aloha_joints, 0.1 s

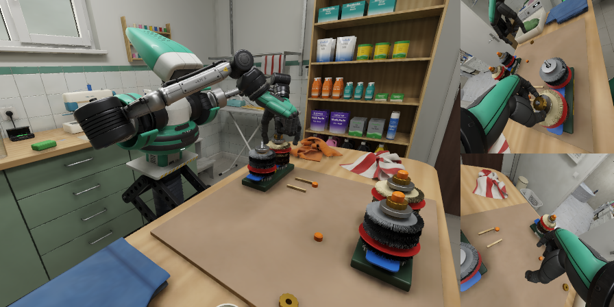R joints 114 48 -81 97 84 -76 38, 568 -133 230, -2 8 -100, 97 26 0, 41, tips 15 8 125, 15 85 126, 7 43 74, -10 41 66, -21 39 60. L joints 124 57 -101 108 116 -61 -17, 482 120 172, -1 1 -100, -43 90 1, 20, tips 14 -22 124, 15 -72 125, 7 -43 66, -10 -41 59, -21 -41 53. Torso joints 217. Base. Camera 734 -709 413, -46 82 -35, 88 48 -3
[2.168, 0.996, -1.761, 1.877, 2.031, -1.061, -0.295, 0.21, 0.014, -0.022, 0.124, 0.015, -0.072, 0.125, 0.007, -0.043, 0.066, -0.010, -0.041, 0.059, -0.021, -0.041, 0.053, 1.984, 0.834, -1.411, 1.698, 1.469, -1.327, 0.667, 0.43, 0.015, 0.008, 0.125, 0.015, 0.085, 0.126, 0.007, 0.043, 0.074, -0.010, 0.041, 0.066, -0.021, 0.039, 0.060, 0.217, 0.000, 0.000, 0.000]

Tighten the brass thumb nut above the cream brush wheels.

[2.315, 1.018, -1.881, 2.040, 1.719, -0.999, 0.352, 0.21, 0.015, -0.022, 0.124, 0.015, -0.072, 0.125, 0.007, -0.043, 0.066, -0.010, -0.041, 0.059, -0.021, -0.040, 0.054, 1.987, 0.834, -1.410, 1.699, 1.469, -1.328, 0.668, 0.43, 0.015, 0.008, 0.125, 0.015, 0.084, 0.126, 0.007, 0.043, 0.074, -0.010, 0.041, 0.066, -0.021, 0.039, 0.060, 0.216, 0.000, 0.000, 0.000]
